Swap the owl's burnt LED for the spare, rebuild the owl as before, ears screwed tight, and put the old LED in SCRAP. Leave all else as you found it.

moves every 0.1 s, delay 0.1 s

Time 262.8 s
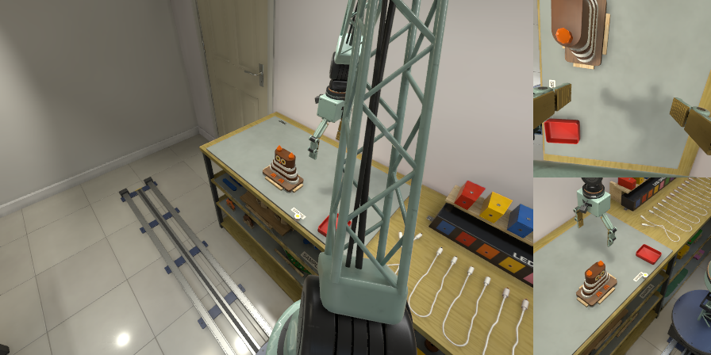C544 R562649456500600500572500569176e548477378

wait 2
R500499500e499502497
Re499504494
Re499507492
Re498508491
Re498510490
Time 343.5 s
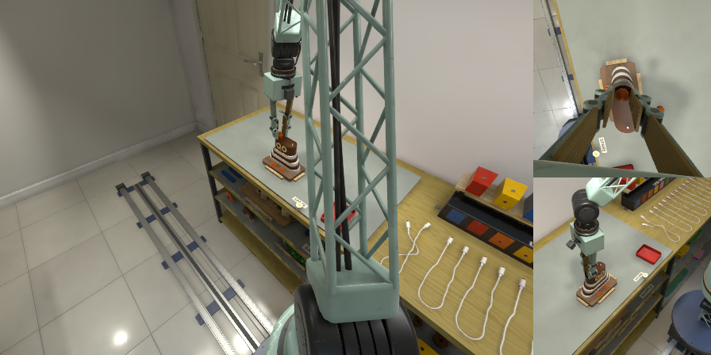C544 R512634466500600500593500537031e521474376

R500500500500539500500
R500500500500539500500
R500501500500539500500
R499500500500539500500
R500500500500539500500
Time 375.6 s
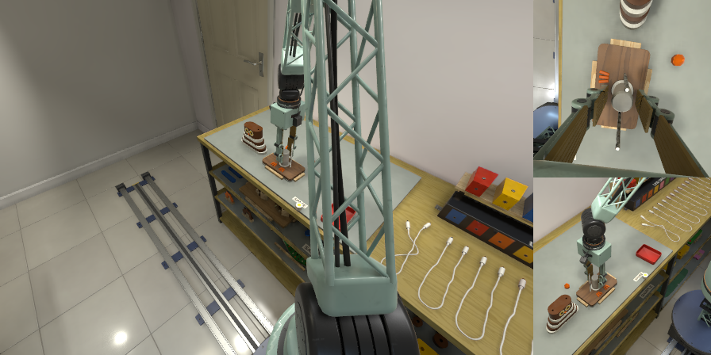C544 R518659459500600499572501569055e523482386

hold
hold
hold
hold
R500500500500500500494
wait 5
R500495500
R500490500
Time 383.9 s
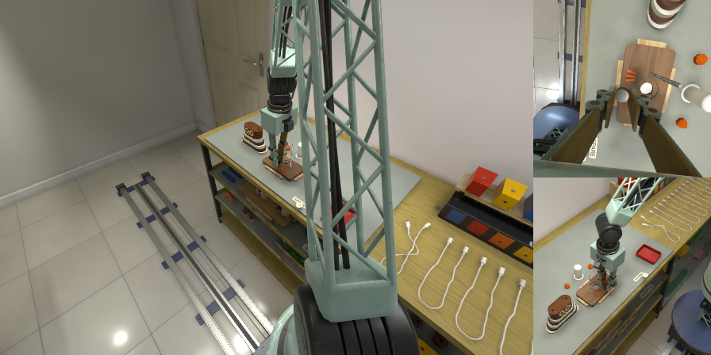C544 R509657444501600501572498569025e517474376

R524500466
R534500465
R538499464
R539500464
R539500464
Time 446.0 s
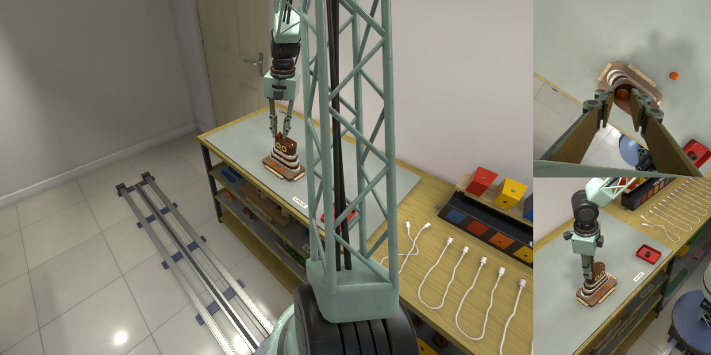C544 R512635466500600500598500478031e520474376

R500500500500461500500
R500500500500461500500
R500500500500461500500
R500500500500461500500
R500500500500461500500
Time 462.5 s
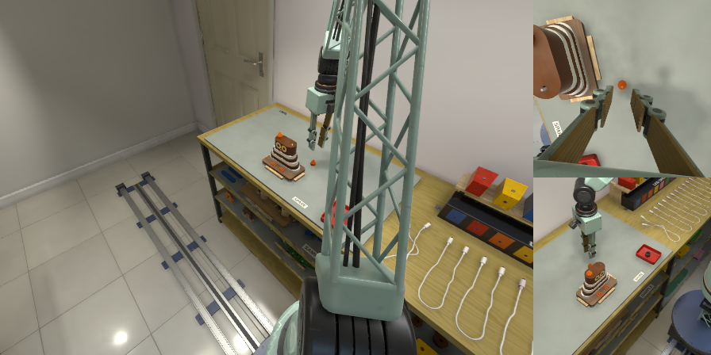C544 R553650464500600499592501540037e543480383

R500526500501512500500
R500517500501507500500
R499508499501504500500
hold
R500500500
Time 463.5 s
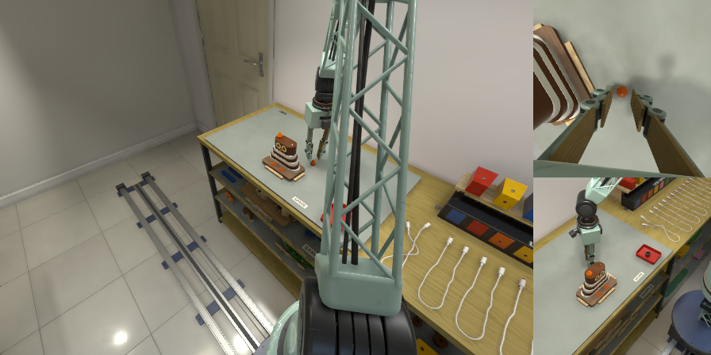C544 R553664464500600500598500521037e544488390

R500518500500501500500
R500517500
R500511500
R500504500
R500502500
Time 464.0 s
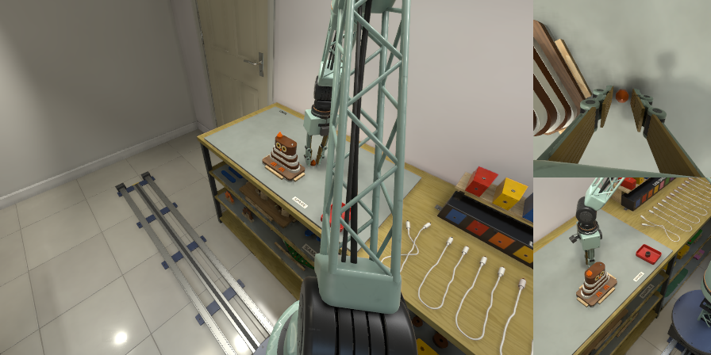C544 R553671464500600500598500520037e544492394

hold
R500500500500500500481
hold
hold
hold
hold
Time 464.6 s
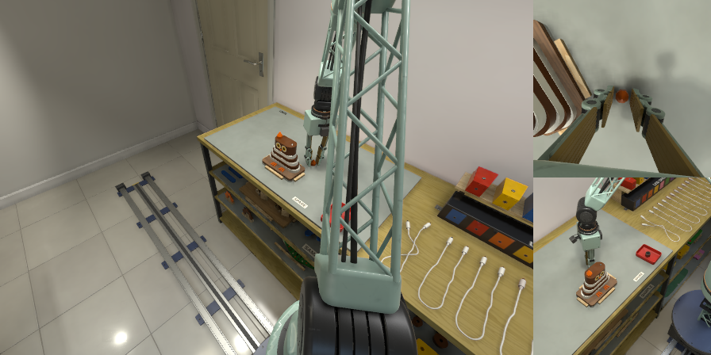C544 R553671464500600500598500520028e544492394

hold
hold
R500500500500500500493
R500500500500500500504
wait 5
R500496500500497500500
R500491500500493500500
R500483500500485500500
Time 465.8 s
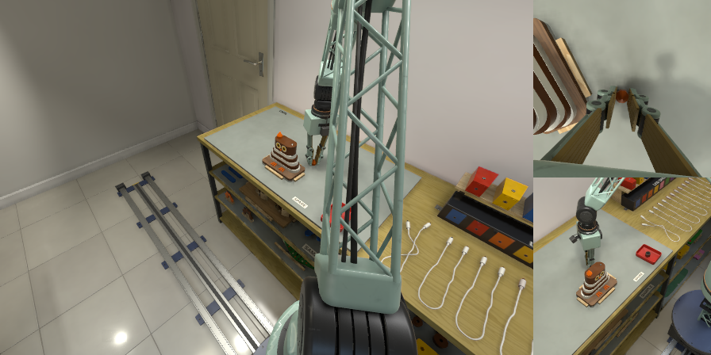C544 R553670464500600500597500524023e544491394

R500477500500477500500
R500471500499470500500
R500470500499467500500
R500469500499465500500
R500469500500465500500
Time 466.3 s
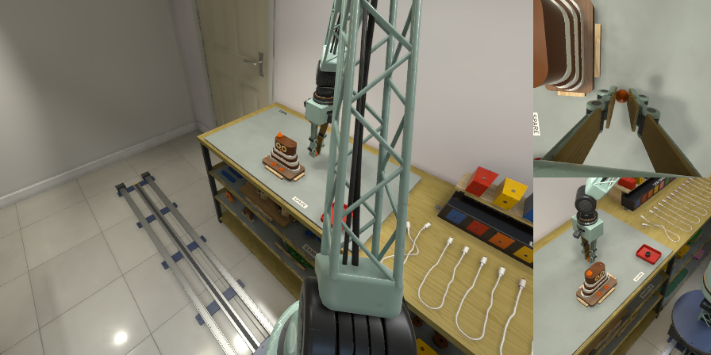C544 R553654464500600500568500574023e543482385

R499469500500465500500
R497471499499465500500
R495473498499464500500
R493476497499464500500
R490479496500465500500
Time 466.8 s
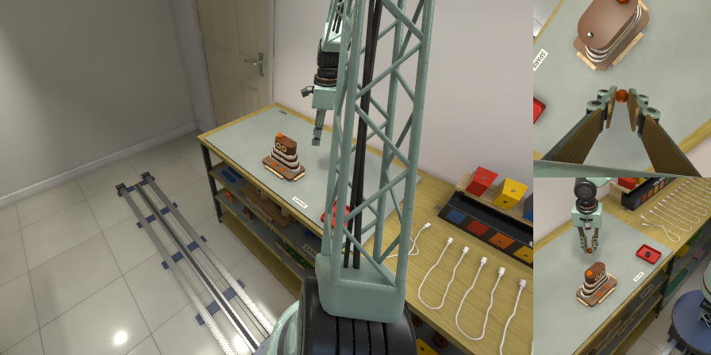C544 R551640463500600500512500599023e542476378

R487483495500465500500
R484486493500465500500
R481489492499465500500
R477493491499465500500
R474497490499464501500
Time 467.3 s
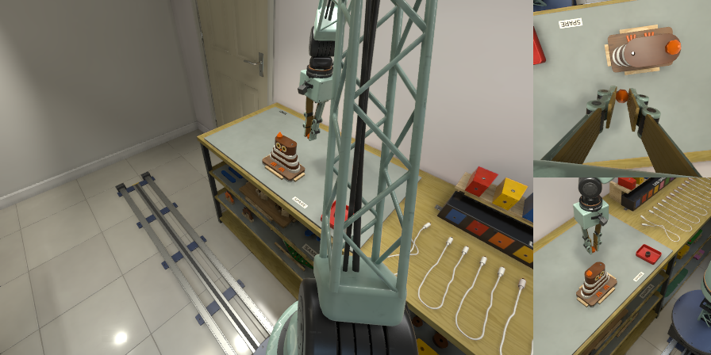C544 R542632459501600500447500584023e537470371

R472499488499465501500
R472501488500466501500
R474502490500467501500
R479503492500471501500
R486504495499479501500
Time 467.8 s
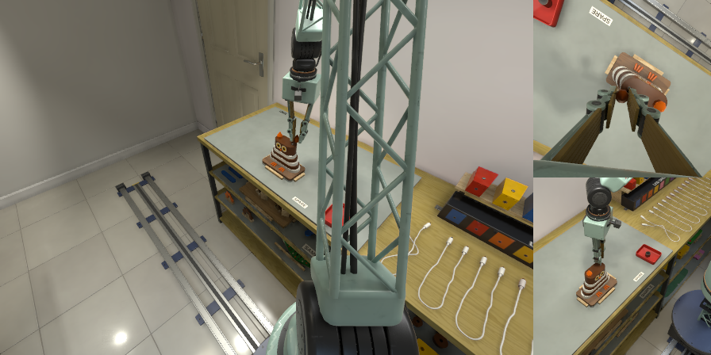C544 R527632453501600501404501529023e528467366

R493504496499487501500
R498502498499494501500
R499500500
hold
R500501500500500500500
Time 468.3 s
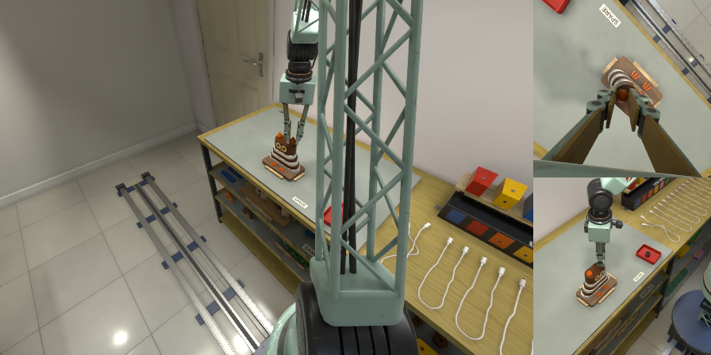C544 R525633452500600499401500517023e527467367

hold
R500502500
R499503500
R499504500
R500504500
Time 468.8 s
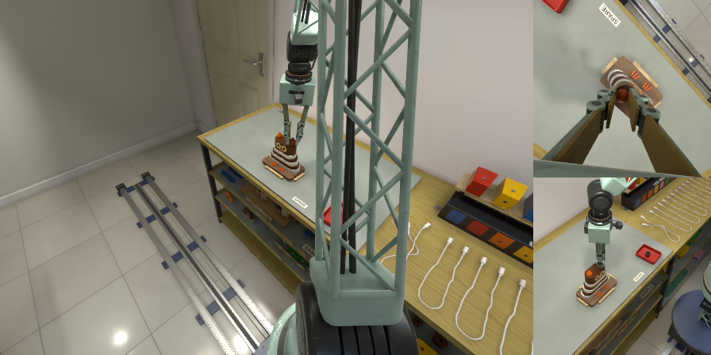C544 R525634452500600500401500517023e527467367

R500502500501500500500
R500501500
hold
hold
R500501501500517500500
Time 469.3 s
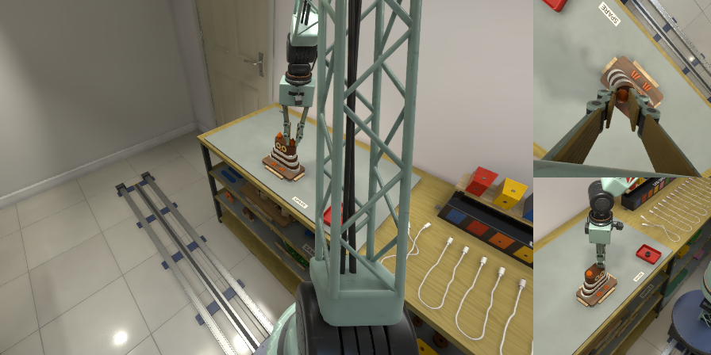C544 R525635452500600500401500517023e527467367

R500501501500535500500
R500501501500540500500
R500501500500540500500
R500501500500541500500
R501501500500541501500
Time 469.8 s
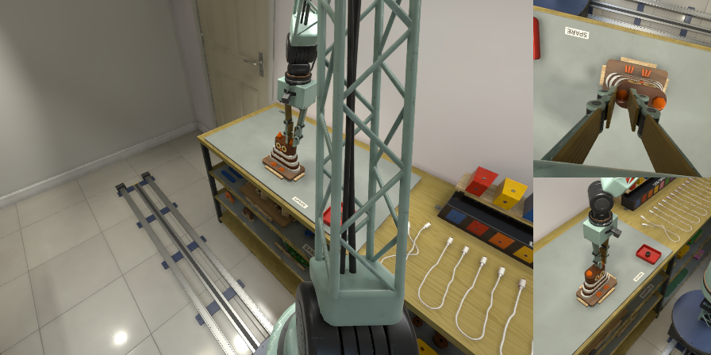C544 R524635452500600500437500578023e527467368

R501501500500540501500
R501501500500540500500
R501501500500540499500
R501501500500540500500
R501501500500541500500
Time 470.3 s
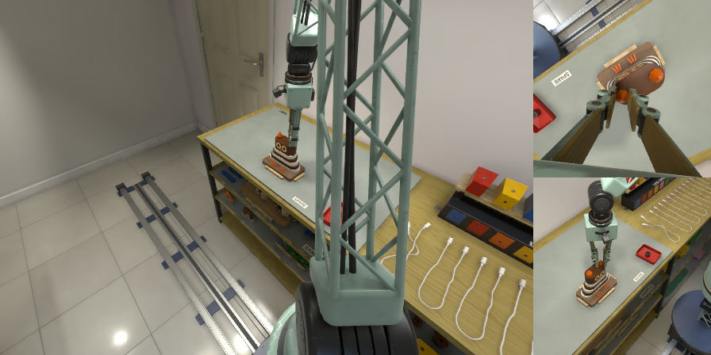C544 R525635452500600500502500600023e527467368

R501501500500541500500
R501501499500540500500
R501501499500540500500
R501501499499540500500
R501501499499540500500
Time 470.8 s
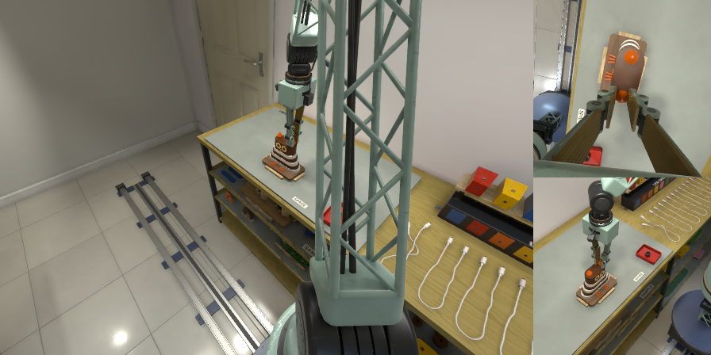C544 R525635452500600500577500564023e527468368

R501501499500540500500
R500501499500541500500
R500501499499541500500
R500501499499540500500
R500501499500540501500
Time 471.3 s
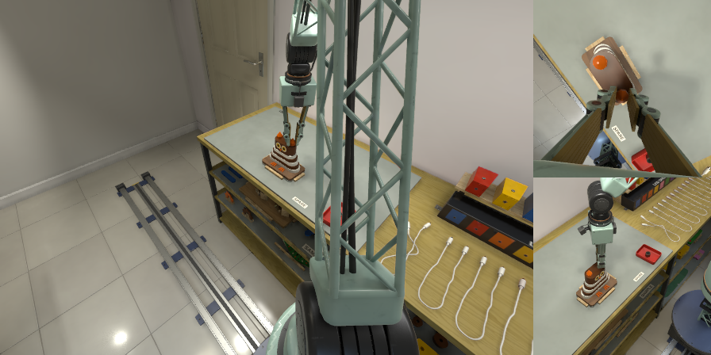C544 R525635452500600500600500492023e527468368

R500501499500540501500
R500501499500540500500
R500501499499540500500
R500501499500540501500
R500501499500540501500
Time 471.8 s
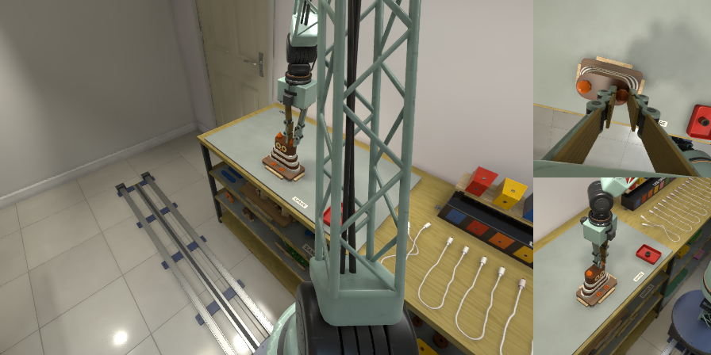C544 R525635452500600500566500424023e527468368

R499501499500540500500
R499501499499540500500
R499501499500540501500
R499501499500541501500
R499501500500541500500
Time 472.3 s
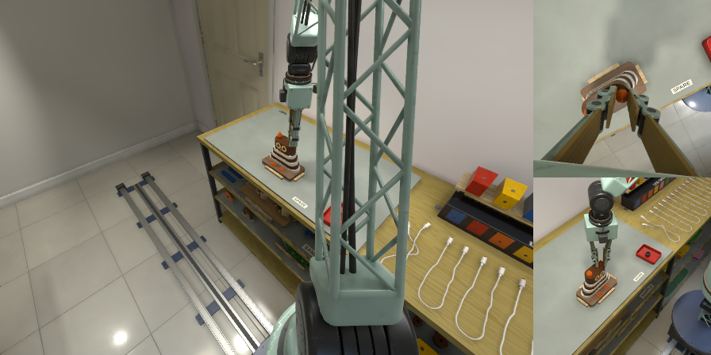C544 R525635452500600501502501400023e527467368

R499501500499540500500
R499501500500540501500
R499501500500540501500
R499501500500540501500
R499501500500540500500
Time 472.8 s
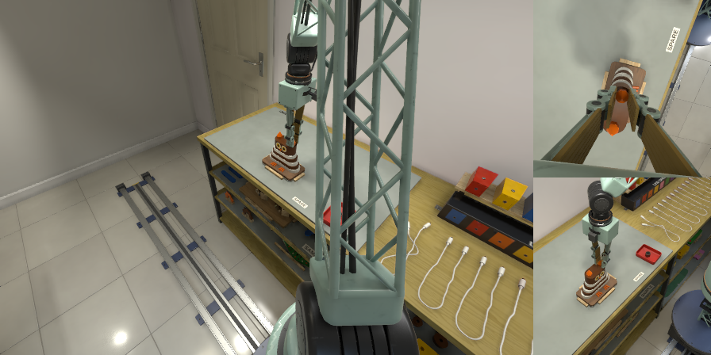C544 R525635452500600500431500428023e527468368

R499501500500540500500
R500500500500531500500
R500499500500515501500
R500498500
R500498500500500500500
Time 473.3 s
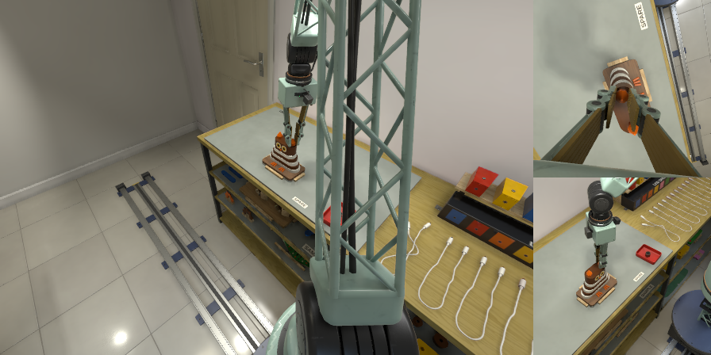C544 R525635452500600500404500471023e527468368

hold
hold
R500500500
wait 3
R500500500500500500510
R500500500500500500508
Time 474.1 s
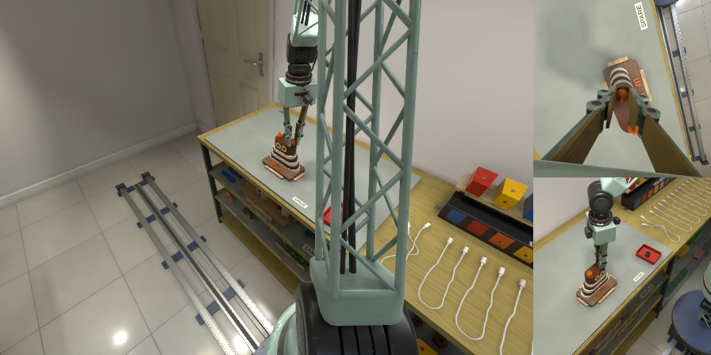C544 R525635452500600500404500471023e527468368

hold
hold
R500500500500499500500
R500499500500487500500
R500499500500471500500
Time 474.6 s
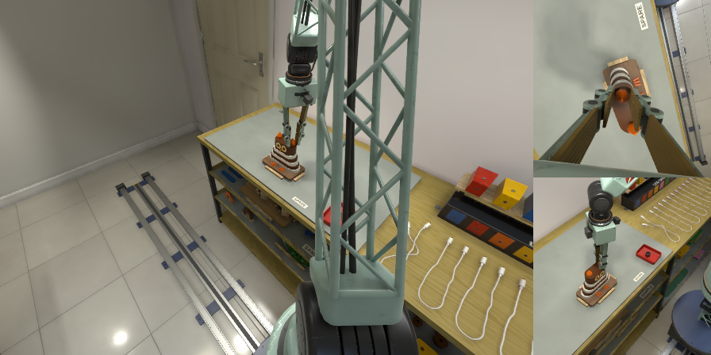C544 R525635452500600500407500463031e527468368

R500499500500463500500
R500499500500462500500
R500500500500461500500
R500500500500460500500
R500500500500461500500
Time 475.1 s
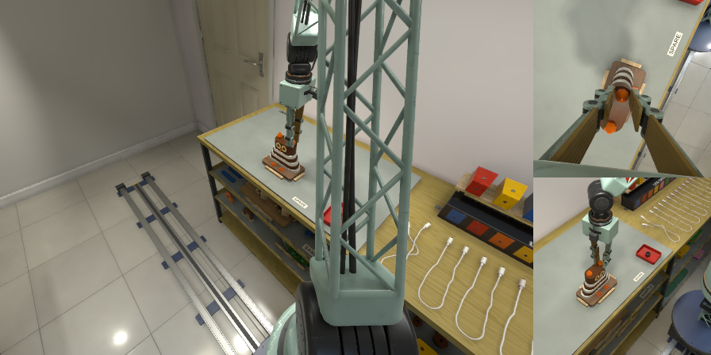C544 R525635452500600500456500410031e527467367

R500500500500461500500
R500500500500461500500
R500500500500461500500
R500500500500461500500
R500500500500461500500
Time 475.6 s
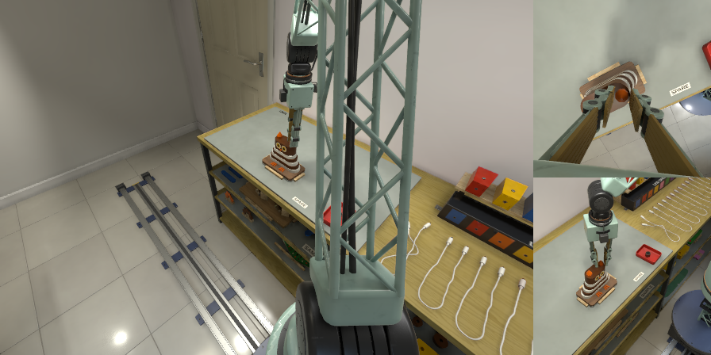C544 R525634452500600500523500403031e527467367

R500500500500461500500
R500500500500461500500
R500500500500461500500
R500500500500461500500
R500500500500461500500
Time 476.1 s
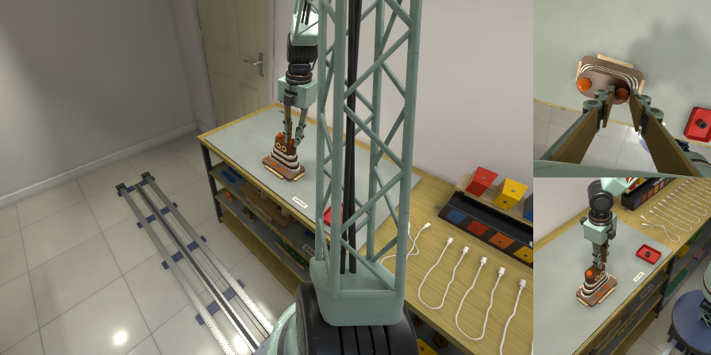C544 R525634452500600500587500451031e527467367

R500501501500461500500
R500500500500461500500
R500500500500461500500
R500500500500461500500
R500500500500460500500
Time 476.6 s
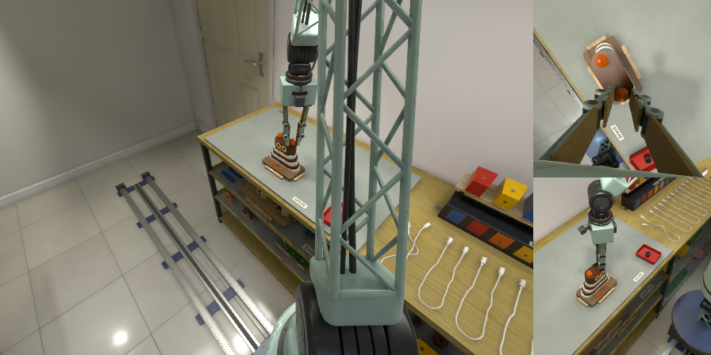C544 R525635452500600500597500525031e527468368

R500500500500461500500
R500500500500461500500
R500501500500461500500
R500500500500461500500
R500500500501461500500
